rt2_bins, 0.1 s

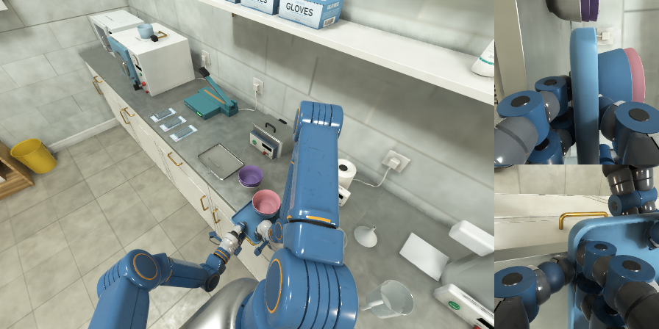R 240 -327 80, 40 0 -92, 92 2 40, 0, tips 0 -13 115, 15 7 118, -15 7 119. L 329 -299 58, 24 -97 -5, 0 -5 100, 0, tips 0 12 115, 15 -9 119, -15 -8 120. Camera 38 -53 883, 48 -44 -76, -68 -73 0

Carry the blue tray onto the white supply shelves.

0 129 128 136 128 128 128 254 128 128 128 128 128 128 128 128 128 128 128 135 128 128 128 254 128 128 128 128 128 128 128 128 128
